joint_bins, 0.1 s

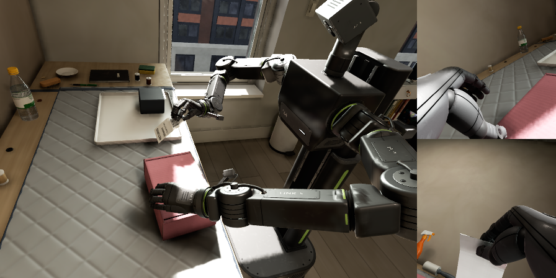R joints 53 61 -81 124 113 42 -40, 518 -99 176, 72 60 -34, 41 2 91, 0, tips 13 35 104, 17 43 106, 4 44 104, -10 43 101, -24 40 92. L joints 115 57 -135 100 -13 6 138, 594 200 142, 17 -52 -84, -89 28 -35, 53, tips 13 -7 105, 17 -73 105, 3 -73 105, -10 -73 102, -23 -75 92. Torso joints 637. Base. Camera 672 596 644, -29 -74 -60, -95 27 13

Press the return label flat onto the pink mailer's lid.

129 110 127 123 136 135 116 0 128 128 128 128 128 128 128 128 128 128 128 128 128 128 128 123 125 133 126 129 125 128 168 128 128 128 128 128 128 128 128 128 128 128 128 128 128 128 129 128 128 128
